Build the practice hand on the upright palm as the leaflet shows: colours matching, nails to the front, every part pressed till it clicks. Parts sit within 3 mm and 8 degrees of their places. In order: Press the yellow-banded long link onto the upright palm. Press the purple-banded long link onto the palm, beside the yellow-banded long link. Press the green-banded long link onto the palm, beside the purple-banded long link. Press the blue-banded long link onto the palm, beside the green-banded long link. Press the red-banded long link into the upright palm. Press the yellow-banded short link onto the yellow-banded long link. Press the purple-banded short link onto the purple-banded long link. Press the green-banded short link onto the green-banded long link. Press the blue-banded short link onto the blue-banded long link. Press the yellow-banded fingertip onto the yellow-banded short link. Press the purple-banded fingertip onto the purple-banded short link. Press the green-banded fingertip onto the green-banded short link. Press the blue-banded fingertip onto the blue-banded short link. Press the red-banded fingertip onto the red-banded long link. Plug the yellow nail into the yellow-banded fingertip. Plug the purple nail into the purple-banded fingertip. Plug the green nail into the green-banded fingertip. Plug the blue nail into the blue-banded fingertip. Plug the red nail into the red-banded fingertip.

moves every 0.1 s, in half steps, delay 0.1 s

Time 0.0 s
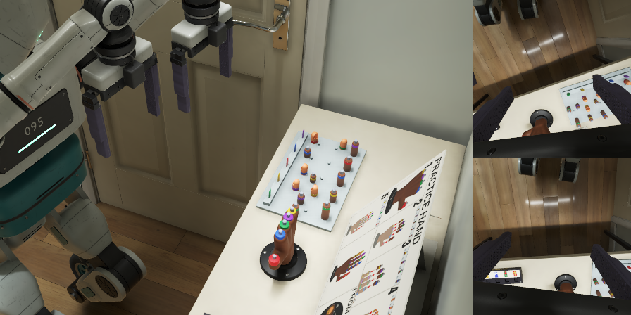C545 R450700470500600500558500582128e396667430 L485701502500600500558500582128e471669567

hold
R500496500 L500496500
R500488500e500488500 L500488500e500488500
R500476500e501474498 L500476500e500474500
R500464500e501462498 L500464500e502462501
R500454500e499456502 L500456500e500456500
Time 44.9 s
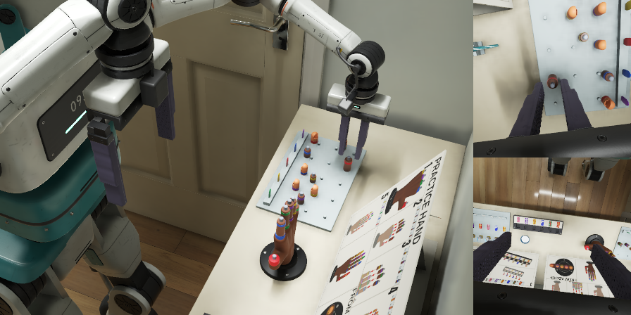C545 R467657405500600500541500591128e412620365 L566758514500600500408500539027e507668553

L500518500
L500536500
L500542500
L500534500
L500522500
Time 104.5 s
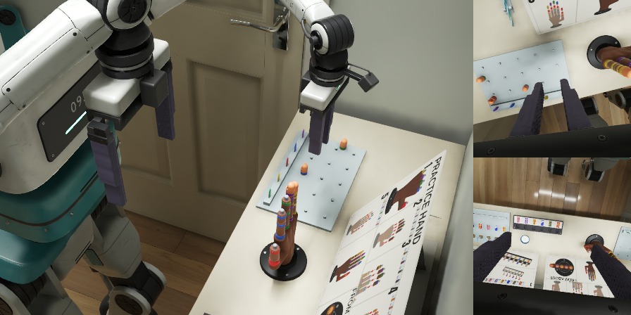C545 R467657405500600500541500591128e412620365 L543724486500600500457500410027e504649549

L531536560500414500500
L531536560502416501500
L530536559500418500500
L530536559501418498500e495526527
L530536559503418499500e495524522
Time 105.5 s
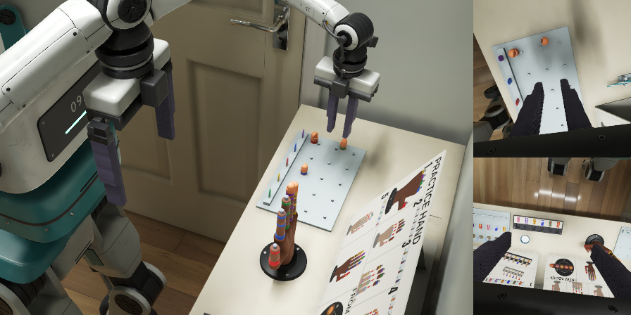C545 R468657405500600500541500591128e412620365 L560746520500600500592500460027e501663564

L528538554500440500500
L524544545500444500500
L517548532501452498500
L509542516501462498500
L503532506501474498500e503518499
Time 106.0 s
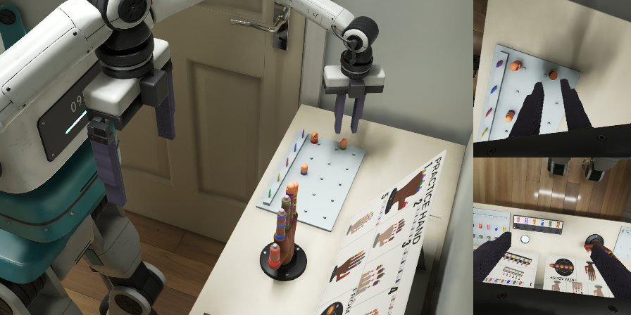C545 R468657405500600500541500591128e412620365 L566756532500600500600500508027e501667563

L502516501500486500500e503516499
hold
L500500500
hold
L500500500500504500500
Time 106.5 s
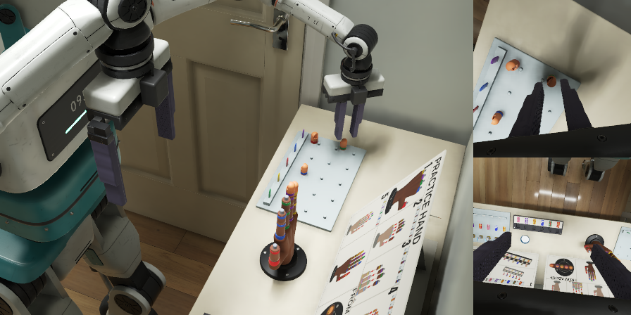C545 R467657405500600500541500591128e412620365 L566761532500600500598500521027e502670563

L500500500500518500500
L500500500500532500500
L500500500500544500500
L500500500500550500500
L500500500501554498500
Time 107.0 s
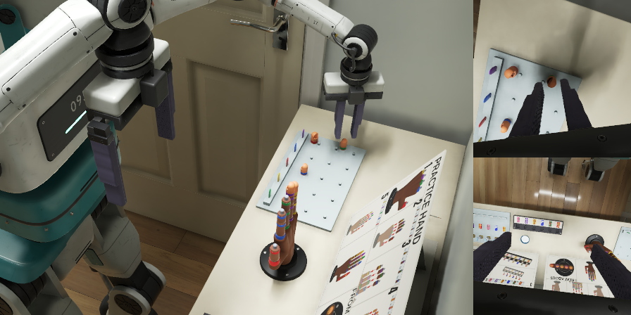C545 R467657405500600500541500591128e412620365 L566761533500600500600500499027e502670563

L500500500501558498500
L500500500500564500500
L499500502500568500500
L499500502500570500500
L500500500500574500500
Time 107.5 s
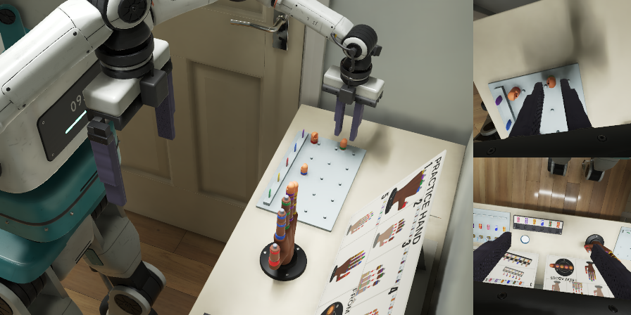C545 R468657405500600500541500591128e412620365 L566761533500600500583500445027e502671564

L500500500500576500500
L500500500500578500500e501498498
L500500500500582500500
L501498498500582500500
L500500500500584500500
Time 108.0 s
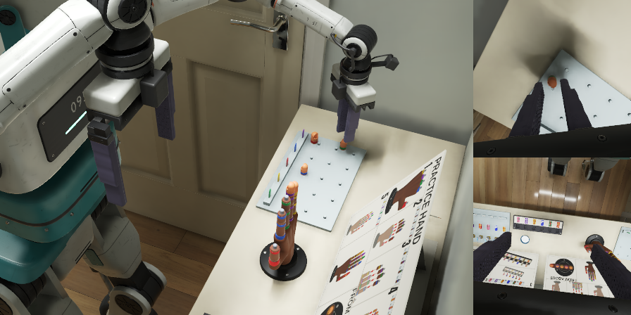C545 R468657405500600500541500591128e412620365 L566761533500600500525500403027e502672564

L500500500500584500500
L499500502500584500500
L500502500500584500500
L500502500500584500500e501498498
L500500500500584500500
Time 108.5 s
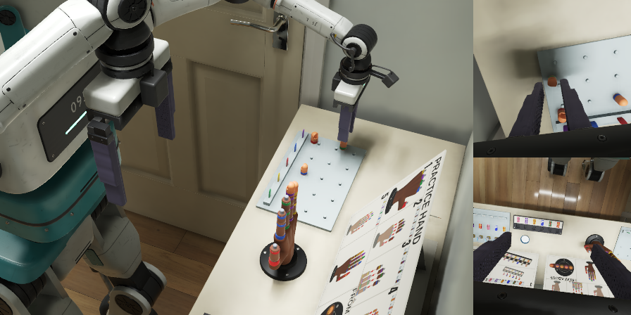C545 R467657405500600500541500591128e412620365 L566761533500600500449500414027e501673564

L500498500500582500500
L497500501500580500500
L500500500500578500500
L500500500500576500500
L500500500500572500500
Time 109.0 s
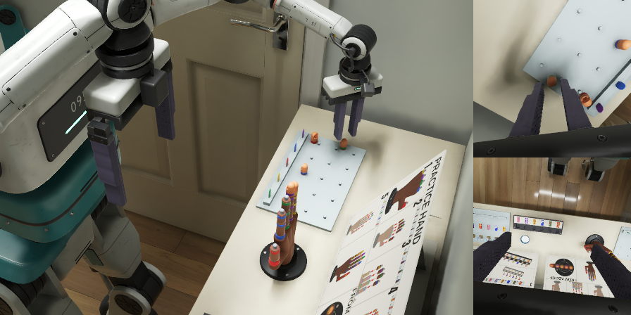C545 R467657405500600500541500591128e412620365 L566761533500600500403500474027e501673565

L500500500500568500500
L500500500500564500500e501498498
L500500500500562500500
L500500500500558500500
L500502500500552500500
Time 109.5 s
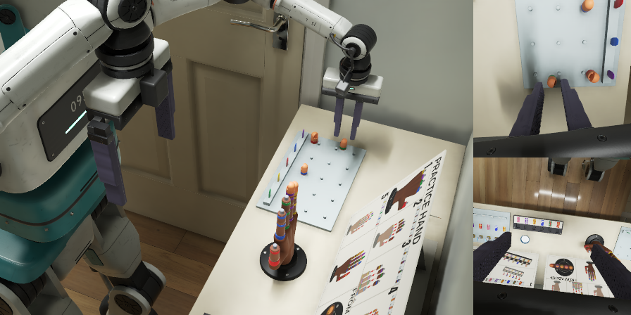C545 R467657405500600500541500591128e412620365 L566760533500600500407500537027e501674565

L500500500500546500500
L500500500500538500500
L500500500500522500500
hold
hold
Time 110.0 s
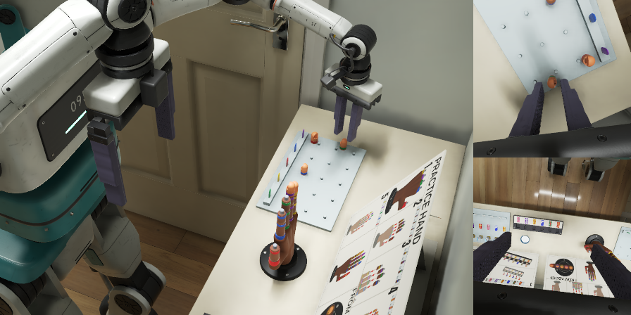C545 R467657405500600500541500591128e412620365 L566761533500600500428500569027e501674565

L500518500
L500534500
L498540499
L501534498
L500522500
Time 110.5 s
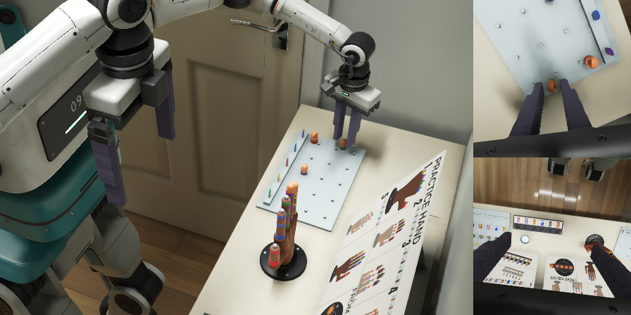C545 R468657405500600500541500591128e412620365 L566766533500600500428500569027e502676564

L500510500
L500504500
hold
hold
L500500500500500500473
hold
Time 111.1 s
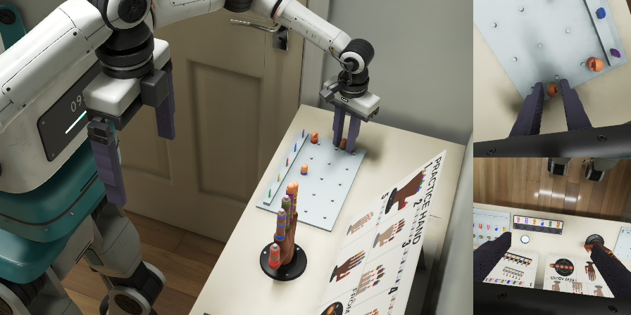C545 R467657405500600500541500591128e412620365 L566770533500600500428500569027e502678563

hold
hold
hold
hold
L499482502
L498460499e499478506
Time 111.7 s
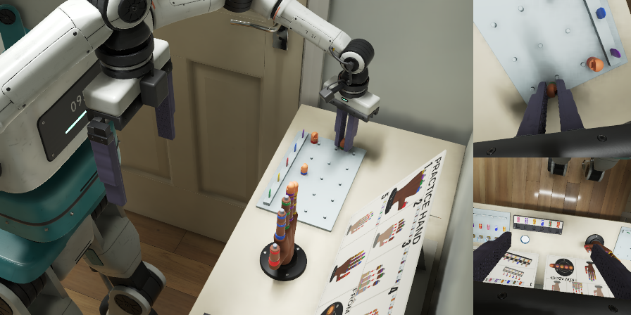C545 R468657405500600500541500591128e412620365 L566769533500600500428500569016e502678563

L495440488
L488428475502498501500
L477430454502494501500
L466438432499492502500
L460444422499492502500
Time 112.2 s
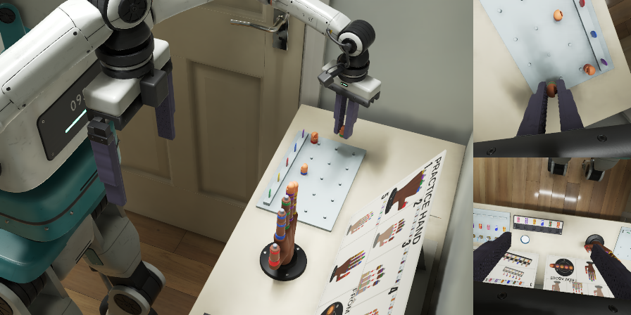C545 R467657405500600500541500591128e412619364 L562752525501600500426500567016e501671565

L460446422499490502500
L461446420499490502500e510472478
L461446420499490502500
L459446419499488502500
L459446419500488500500
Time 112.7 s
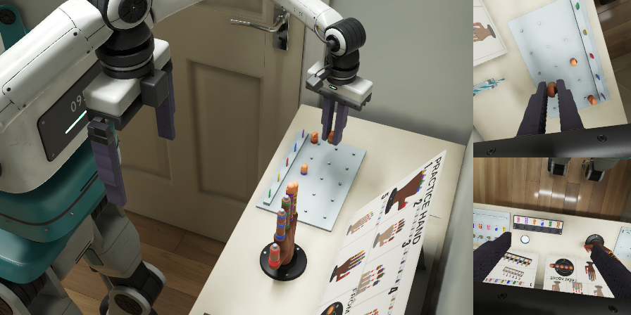C545 R468657405500600500541500591128e412620365 L552737503500600500420500559016e503664561

L460446422500488500500
L460444422499488502500
L461446420499490502500e511464449
L461446420500490500500
L461446420500488500500
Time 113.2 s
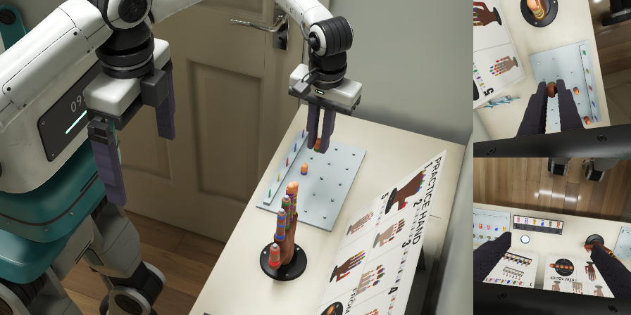C545 R468657405500600500541500591128e412620365 L541722482500600500414500550016e506656550

L461446420499488502500
L459456416499490502500
L456468413500492500500
L456486413500494500500
L460500417498494499500
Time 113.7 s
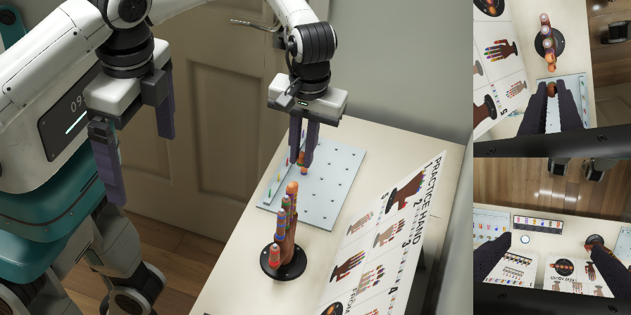C545 R467657405500600500541500591128e412620365 L529711459500600501409500542016e508649532

L469506436e498490449
L480504457498498499500
L489502478
hold
L500500500499500502500
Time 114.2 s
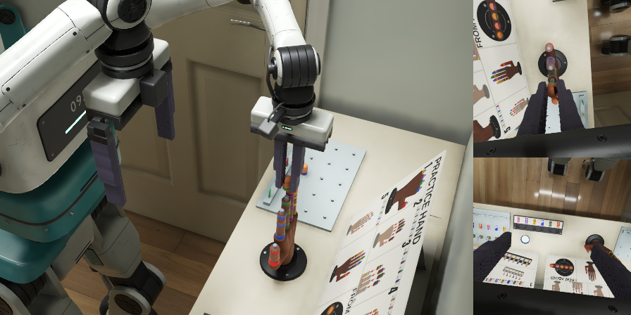C545 R467657405500600500541500591128e412620365 L523712446500600500408500539016e508647519

hold
hold
L502516501
L502532501
L500530500
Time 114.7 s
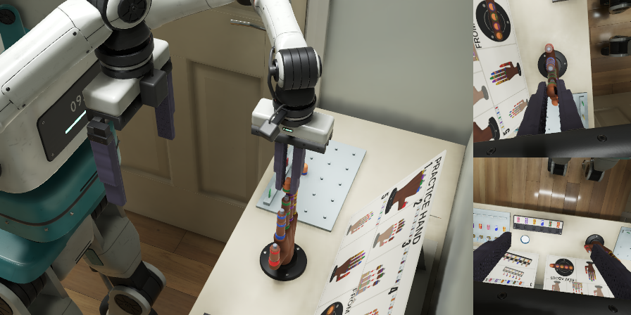C545 R467657405500600500541500591128e412620365 L523714446500600500408500539016e508647520

L500520500
L500514500
L500514500
L500514500
L500512500
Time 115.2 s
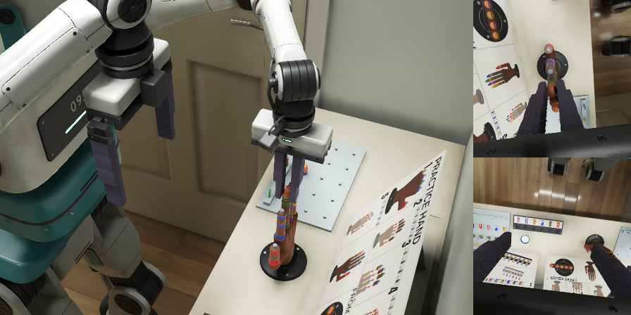C545 R467657405500600500541500591128e412620365 L523719446500600500408500539016e509650520

L500510500
hold
L500508500500500500500
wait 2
L500502500
L500498500
hold
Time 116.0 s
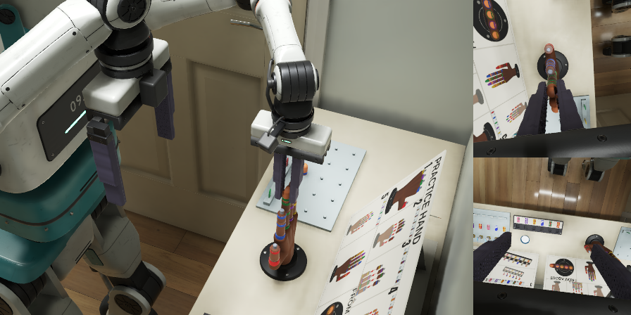C545 R467657405500600500541500591128e412620365 L523719446500600500408500539016e509650520

L500496500
hold
hold
L500498500500500500515
L500500500500500500511
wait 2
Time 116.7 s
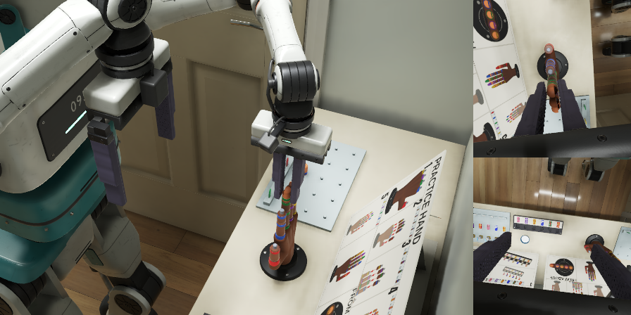C545 R467657405500600500541500591128e412620365 L523719446500600500408500539029e509650520

hold
hold
hold
hold
L500478500
L501454503
